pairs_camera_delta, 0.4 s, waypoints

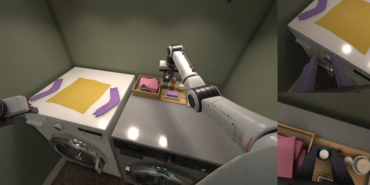R 195 -88 813, 4 48 88, 99 7 -8, 31. L -438 79 460, -31 19 93, 89 -30 35, 32. Head -27 40. Camera 522, 0 -77 -64

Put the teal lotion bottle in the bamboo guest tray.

R: position x=+0 y=+2 z=+1 grip=+10 | head pan=+0.1 tilt=-0.1
